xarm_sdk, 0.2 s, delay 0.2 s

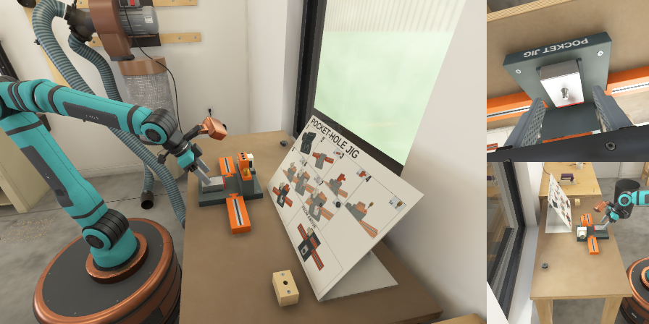R 539 -49 77, 50 10 -86, -19 98 0, 64. Camera 684 -712 512, -2 86 -50, 100 0 -4
arm.set_servo_cartesian([539.2, -48.6, 77.1, 180.0, 30.7, -169.2])
arm.set_gripper_position(492)

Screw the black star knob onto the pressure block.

arm.set_servo_cartesian([574.8, 10.1, 130.7, 179.6, 27.4, -154.5])
